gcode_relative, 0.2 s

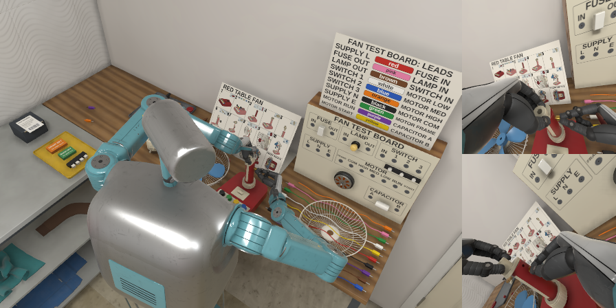R 503 -100 156, 27 96 1, 96 -27 -9, 0, tips 15 41 124, 18 50 125, 6 44 71. L 498 -58 216, 11 -32 -94, -95 -31 0, 19, tips 16 -30 124, 21 -62 125, 3 -65 124. Base. Camera -474 -411 1281, 64 29 -71, 43 -90 2

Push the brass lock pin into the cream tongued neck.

T1 G91 G1 X0.0 Y0.6 Z0.1
T1 M100 (thumb) 0.5 5.8 -3.5
T1 M100 (index) 1.9 -8.4 -5.4
T1 M100 (middle) 0.0 0.0 -1.5
T2 G91 G1 X0.0 Y0.0 Z0.0 A0.0 B0.0 C0.0 S3.8
